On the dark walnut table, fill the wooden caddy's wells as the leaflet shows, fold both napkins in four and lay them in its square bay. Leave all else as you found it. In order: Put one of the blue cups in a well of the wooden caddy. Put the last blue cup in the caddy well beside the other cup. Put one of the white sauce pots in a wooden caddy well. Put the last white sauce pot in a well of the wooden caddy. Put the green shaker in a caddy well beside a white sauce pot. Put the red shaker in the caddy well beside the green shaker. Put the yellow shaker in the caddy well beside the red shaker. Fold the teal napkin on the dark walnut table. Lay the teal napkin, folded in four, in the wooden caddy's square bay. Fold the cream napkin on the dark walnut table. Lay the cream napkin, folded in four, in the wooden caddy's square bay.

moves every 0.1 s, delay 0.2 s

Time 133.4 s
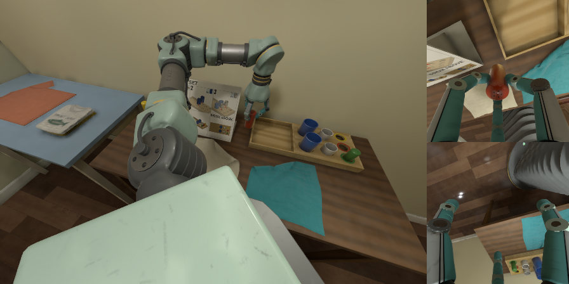C551 R609583219500600500457500590142t500418647i571541647m429541647e616545151 L541602372500600500599500487032t500523646i521488646m479488646e472543370 E565550

B545468485
B548466484
B551464483
B552462483
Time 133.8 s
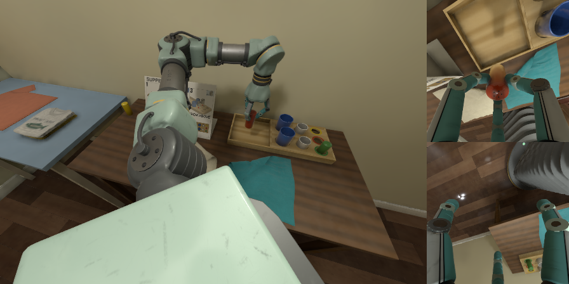C550 R608583219500600500457500590142t500418647i571541647m429541647e614545152 L539602372500600500599500486032t500523646i521488646m479488646e469543370 E565550

B553461483
B553462483
B552463483
B549465484
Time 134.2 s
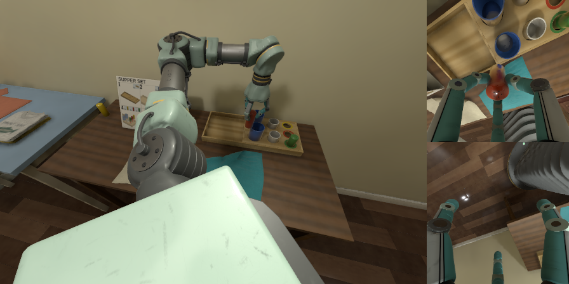C550 R608583219500600500457500590142t500418647i571541647m429541647e614545153 L539602372500600500599500486032t500523646i521488646m479488646e469543371 E565550

B544468486
B539472487
B533476489
B527481491
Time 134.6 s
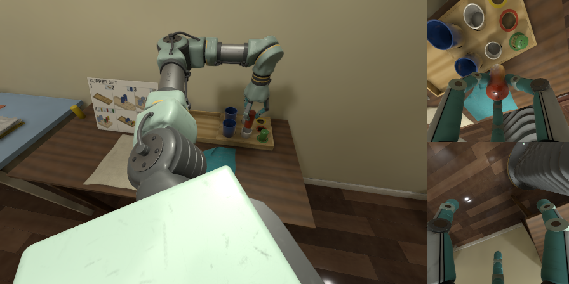C550 R607584219499600500457500590142t500418647i571541647m429541647e612545152 L538602372499600500599501487032t500523646i521488646m479488646e467543370 E565550

B520486494
B513491496
hold
hold
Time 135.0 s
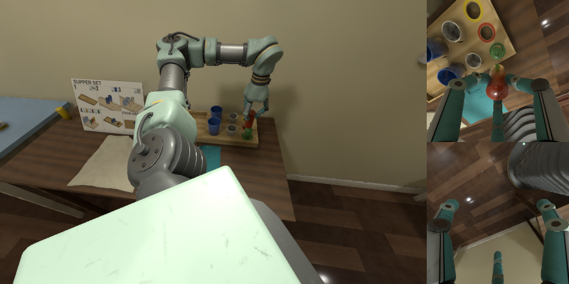C550 R607583219499600500457500590142t500418647i571541647m429541647e612545152 L538602372499600501599501487032t500523646i521488646m479488646e466543370 E565550

hold
hold
hold
hold
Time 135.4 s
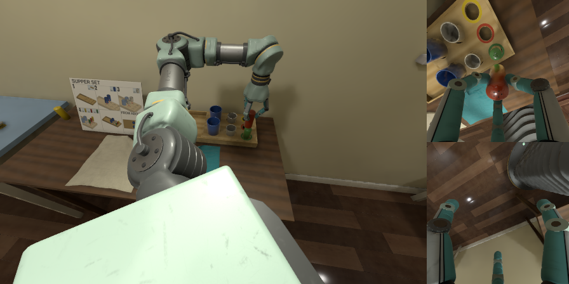C550 R608583219500600500457500590142t500418647i571541647m429541647e614545152 L539602372500600500599500487032t500523646i521488646m479488646e469543370 E565550

hold
hold
hold
L500498506500502500500
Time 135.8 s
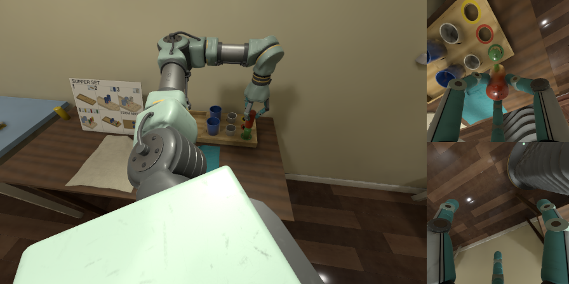C550 R608583219500600500457500590142t500418647i571541647m429541647e613545152 L539602372500600500599500486032t500523646i521488646m479488646e468543370 E565550

L503499514500505500500
L508501529500509500500
L510506540500513500500
L511517544500514499500
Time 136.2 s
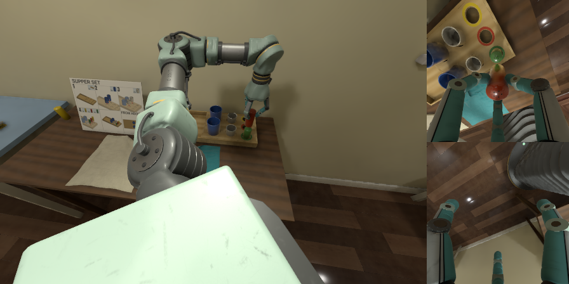C550 R608583219500600500457500590142t500418647i571541647m429541647e614545152 L540602377500600500598500482032t500523646i521488646m479488646e470543370 E565550

L510530541500514499500
L507542534500511499500
L506548527501509500500
L504542519501506500500
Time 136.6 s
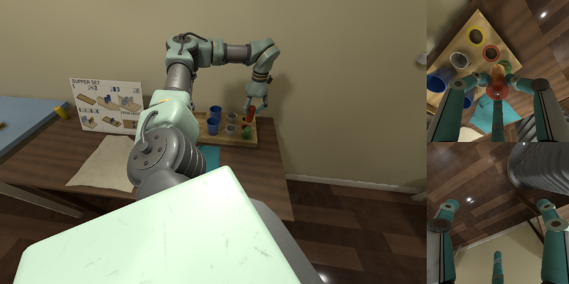C550 R608583219500600500457500590142t500418647i571541647m429541647e614545152 L543611390500600499594500467032t500523646i521488646m479488646e476545371 E565550

L503531512501504500500
L501516506
hold
hold
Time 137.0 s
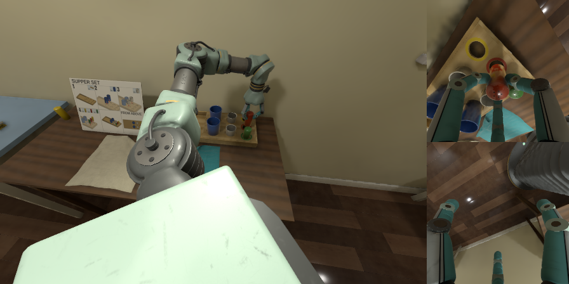C550 R608583219500600500457500590142t500418647i571541647m429541647e613545152 L544623396500600500592500462032t500523646i521488646m479488646e480549371 E565550

hold
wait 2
L499499499
L499500499
L499502499
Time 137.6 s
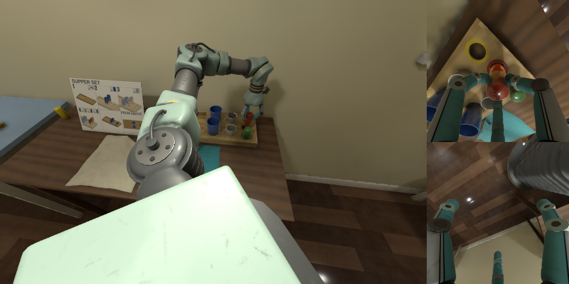C550 R608583219500600500457500590142t500418647i571541647m429541647e614545152 L544624396500600500592500462032t500523646i521488646m479488646e480549371 E565550

L499503499
L500504499
L500504499
L500505499
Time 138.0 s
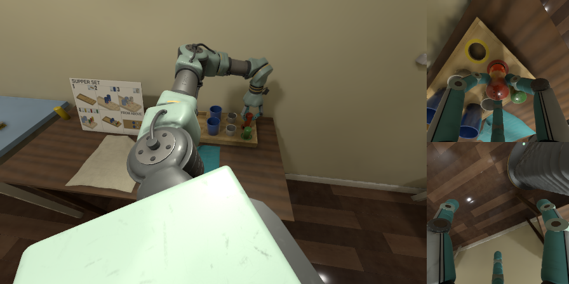C550 R608583219500600500457500590142t500418647i571541647m429541647e614545152 L544625397500600500592500462032t500523646i521488646m479488646e480550372 E565550

L499505499
L499505499
L499505499
L500505499
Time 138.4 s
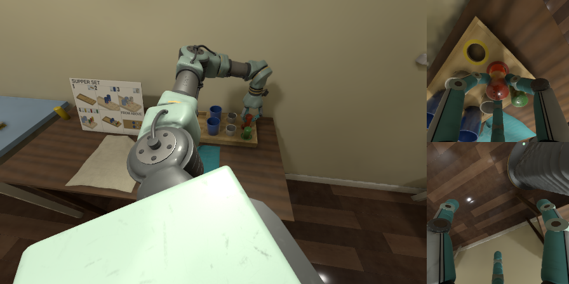C550 R608583219500600500457500590142t500418647i571541647m429541647e614545152 L544628397500600500592500462032t500523646i521488646m479488646e481551372 E565550

L500505499
L500505499
L499505499
L499505499
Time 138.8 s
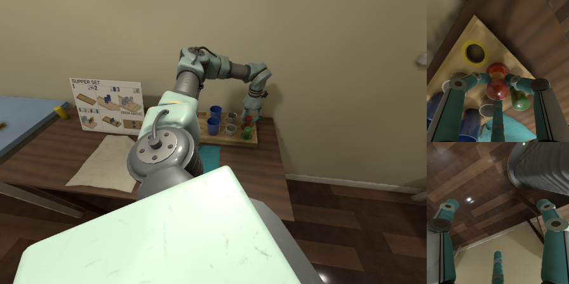C550 R608583219500600500457500590142t500418647i571541647m429541647e614545152 L544630397500600500592500462032t500523646i521488646m479488646e481552372 E565550

L499505498
L499505498
L499505498t501480491i475516485m525513485
L500504499
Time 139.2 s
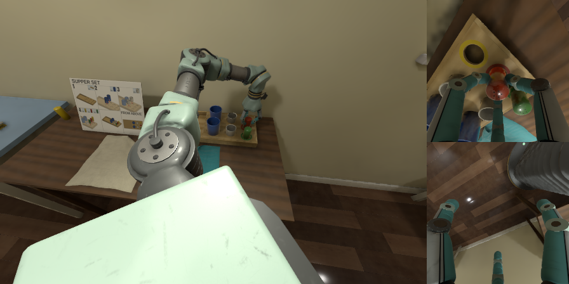C550 R608583219500600500457500590142t500418647i571541647m429541647e614545152 L544633397500600500592500462032t500523646i521488646m479488646e481553372 E565550

L500503499
L500502499
hold
L500498499
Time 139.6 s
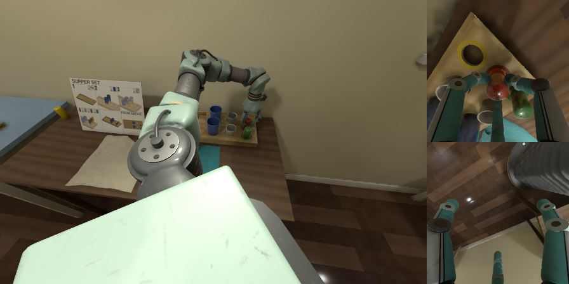C550 R608583219500600500457500590142t500418647i571541647m429541647e614545152 L544634397500600500592500462031t500523646i521489646m480488645e482553372 E565550

hold
hold
hold
hold
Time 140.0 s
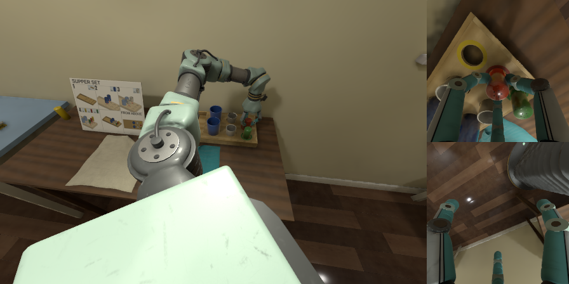C550 R608583219500600500457500590142t500418647i571541647m429541647e614545152 L545634397500600500592500462031t500523646i521489646m480488645e482553372 E565550

Lt501480491m524514486
Lt501481491i475515486m522514487
L499499499t500491497i488507495m511507495
Lt500501500i500500501m500499500
Lt500501500i501499500m499499500
Lt500502500i502499500m498499500
Lt500503500i503499499m498498500
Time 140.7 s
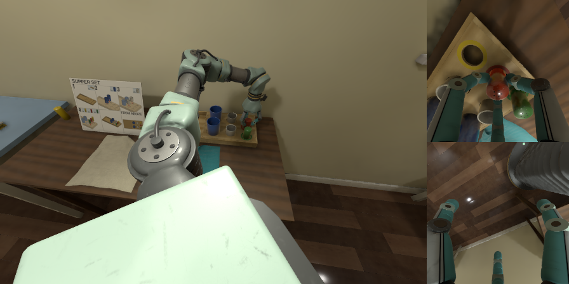C550 R608583219500600500457500590142t500418647i571541647m429541647e614545152 L545634397500600500592500462035t500525646i523488647m478487646e482553372 E565550

Lt500507500i506497500m495497500
Lm494497500
Lt500505500m496498501
Li501498500
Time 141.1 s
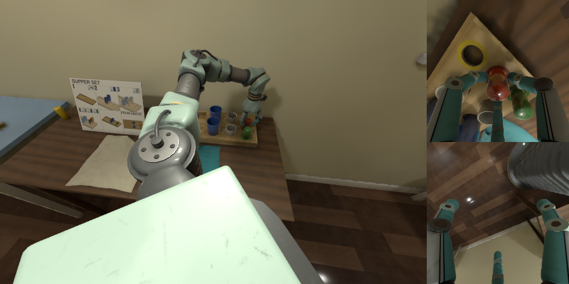C550 R608583219500600500457500590142t500418647i571541647m429541647e614545152 L544634397500600500592500462046t500531646i527485646m473484646e482553372 E565550

hold
hold
L499490499
L499480499
L499462498
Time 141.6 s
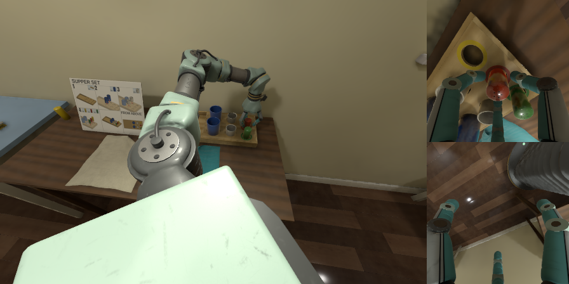C550 R608583219500600500457500590142t500418647i571541647m429541647e614545152 L544634397500600500592500462051t500533646i528483647m471483647e482553372 E565550

L500446498t500504500i504498500m497498500
L500434498
L500428498
L499426499
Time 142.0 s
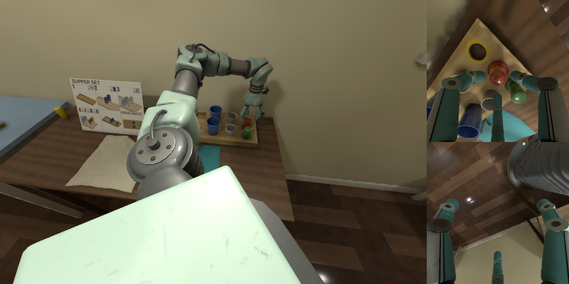C550 R608583219500600500457500590142t500418647i571541647m429541647e614545152 L545619397500600500592500462056t500536646i531482647m470482647e479548371 E565550

L498427498500500500500m499500500
L495432493
L491439487
L483451477
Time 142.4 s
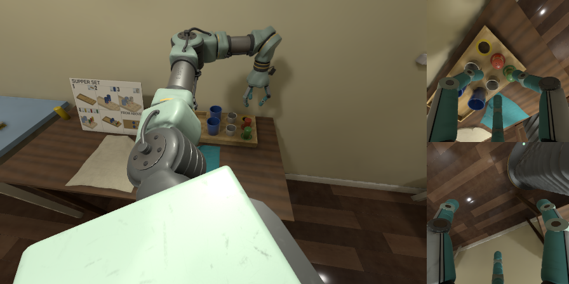C550 R608583219500600500457500590142t500418647i571541647m429541647e614545152 L544596396500600500592500462058t500537646i532481647m468481647e478539370 E565550

L476464468
L468480459
L464494453
L465509454
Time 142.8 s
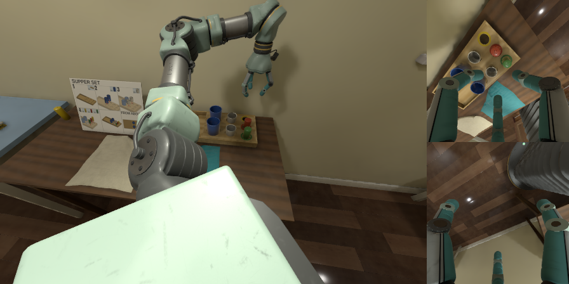C550 R608583219500600500457500590142t500418647i571541647m429541647e613545152 L538583388501600500592500461059t500537646i532481647m468482647e470536369 E565550

L470523460
L478538469
L484551478
L489560485
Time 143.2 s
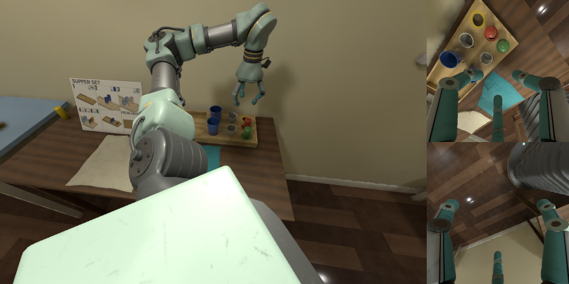C550 R608583219500600500457500590142t500418647i571541647m429541647e614545152 L528589374500600501592500462059t500537646i532481647m468482647e459543369 E565550

L492561490
L495551493
L497537495
L498520497
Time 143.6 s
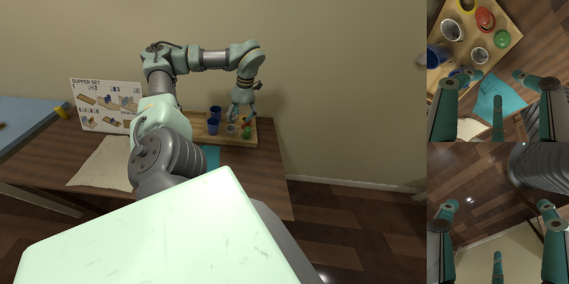C550 R608583219500600500457500590142t500418647i571541647m429541647e614545152 L525610370500600500592500462059t500537646i532481647m468482647e455550368 E565550

L498509498
hold
hold
hold
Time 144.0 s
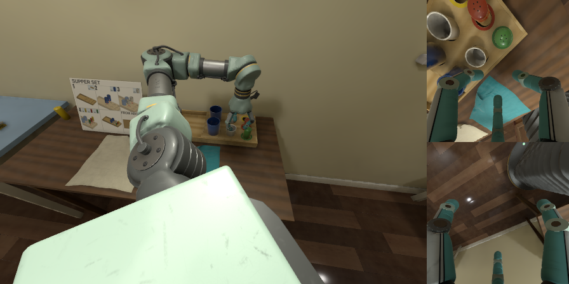C550 R608583219500600500457500590142t500418647i571541647m429541647e614545152 L525614370500600500592500462059t500537646i532481647m468482647e454551368 E565550

L500498499
B496503501
B489507503
B481513506
B473518508
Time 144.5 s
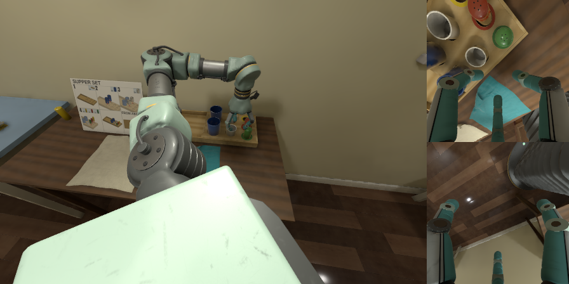C550 R607584219499600500457500590142t500418647i571541647m429541647e612545152 L524614370500600500592500462059t500537646i532481647m468482647e452551368 E565550

B465523510
B459527511
B454531513
B450533514
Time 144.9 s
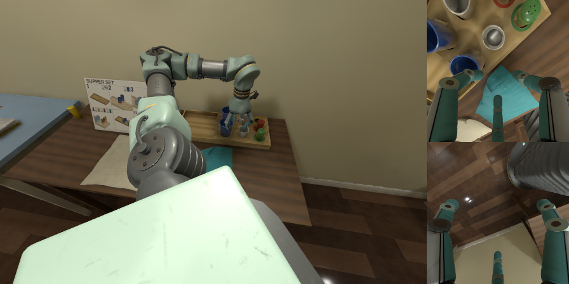C550 R607583219500600500457500590142t500418647i571541647m429541647e616545151 L524614370500600500592500462059t500537646i532481647m468482647e457551367 E565550

B447535515
B444537516
B442538517
B442538517
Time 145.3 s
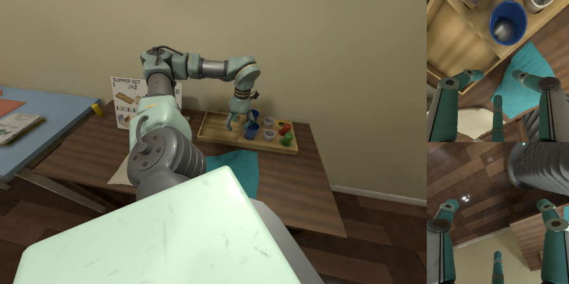C550 R608583219500600500457500590142t500418647i571541647m429541647e613545152 L525614370500600500592500462059t500537646i532481647m468482647e454551368 E565550

B443537516
B446536516
B449533515
B454530513
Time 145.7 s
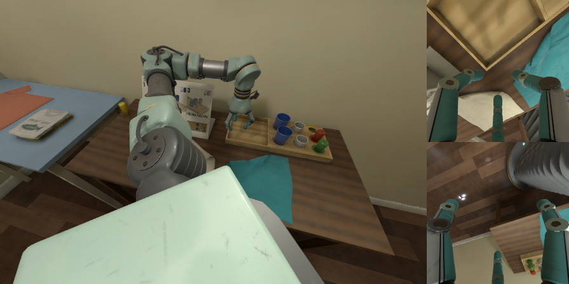C550 R608583219500600500457500590142t500418647i571541647m429541647e615545152 L525614370500600500592500462059t500537646i532481647m468482647e455551368 E565550

B459527511
B465524510
B471519509
B479514506
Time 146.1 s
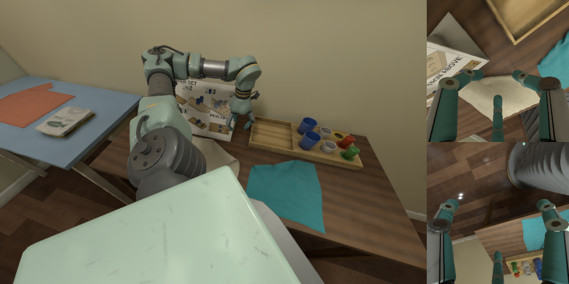C550 R609583219500600500457500590142t500418647i571541647m429541647e615545152 L526614370500600500592500462059t500537646i532481647m468482647e456551368 E565550

B487509504
hold
B496504501
B492509503
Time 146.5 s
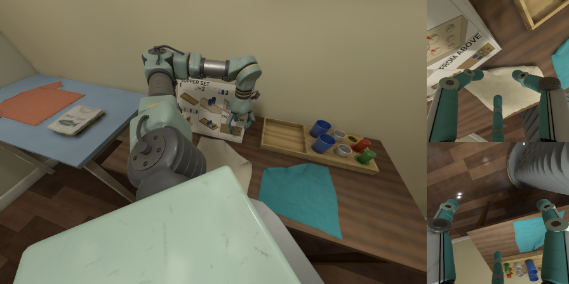C550 R609583219500600500457500590142t500418647i571541647m429541647e615545152 L526614370500600500592500462059t500537646i532481647m468482647e457551368 E565550

B484516505
B478523508
B471531509
B466536511
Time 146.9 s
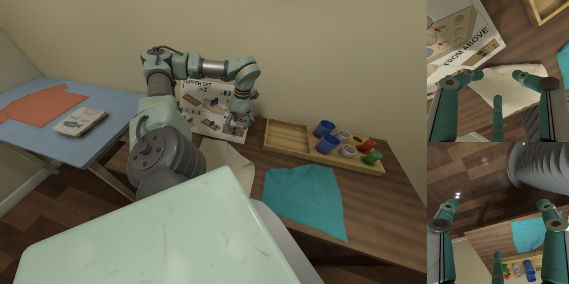C550 R607584219499600500457499590142t500418647i571541647m429541647e614545152 L524614370500600500592500462059t500537646i532481647m468482647e455551368 E565550

B462540513
B459543514
B456546515
B453548516
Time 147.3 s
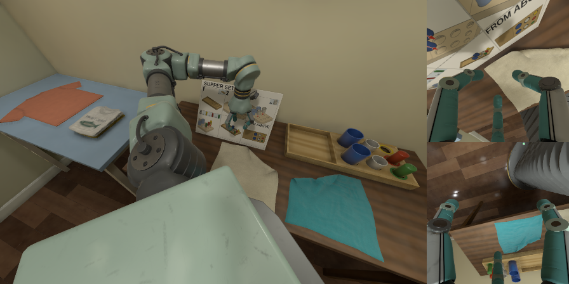C550 R608583219500600500457500590142t500418647i571541647m429541647e613545152 L525614370500600500592500462059t500537646i532481647m468482647e454551368 E565550

B452550516
B452550516
B453549516
B455547516
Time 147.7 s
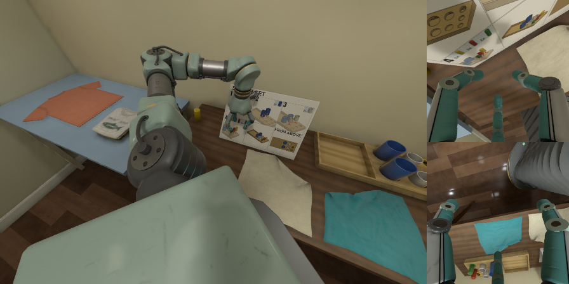C550 R608583219500600500457500590142t500418647i571541647m429541647e614545152 L525614370500600500592500462059t500537646i532481647m468482647e454551368 E565550

B458544514
B462540513
B466536512
B471531510
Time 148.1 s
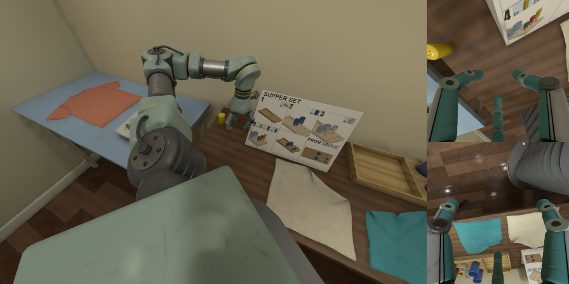C551 R608583219500600500457500590142t500418647i571541647m429541647e615545151 L526614370500600500592500462059t500537646i532481647m468482647e456551367 E565550

B476525508
B483518506
B490511504
B496505501
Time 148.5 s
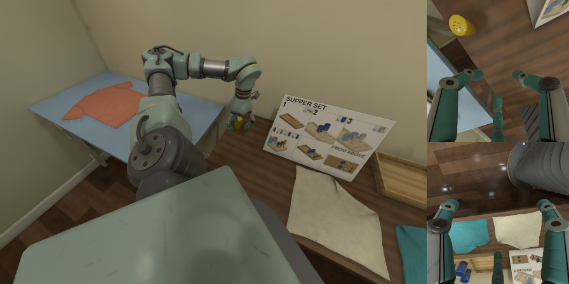C551 R609583219500600500457500590142t500418647i571541647m429541647e615545151 L526614370500600500592500462059t500537646i532481647m468482647e457551367 E565550

hold
hold
hold
hold
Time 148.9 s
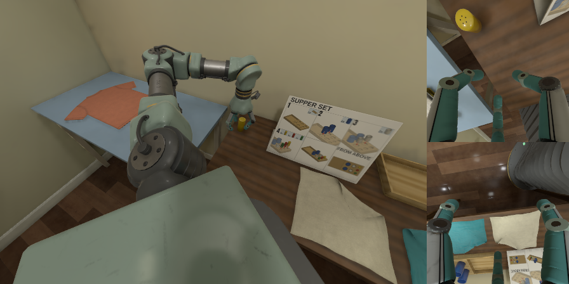C550 R608584219499600500457500590142t500418647i571541647m429541647e613545152 L525614370500600500592500461059t500537646i532481647m468482647e455551368 E565550

hold
hold
hold
hold
